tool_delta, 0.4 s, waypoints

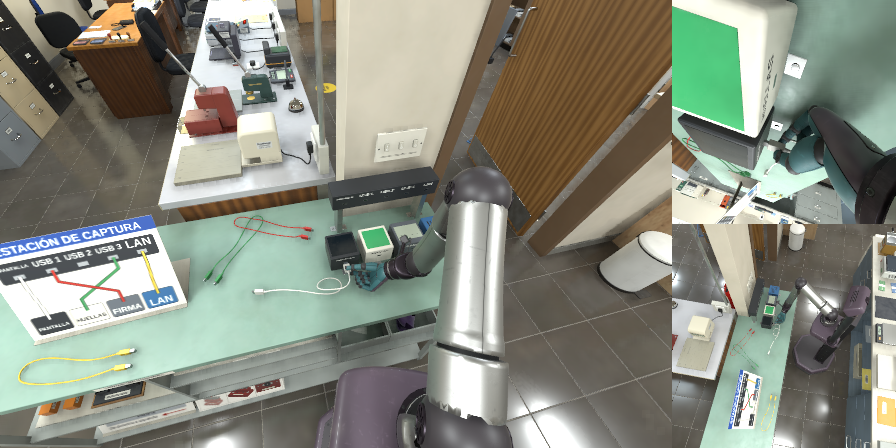R 44 793 456, -98 6 17, 6 100 -2, 0, tips 15 35 124, 16 56 126, 6 45 63, -10 43 56, -22 42 51. Base. Camera 1684, 0 77 64, 100 0 0

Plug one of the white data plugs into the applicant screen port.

R502499500500500500499t501511497i502489496m500500500r500500500l501499500 B500500500
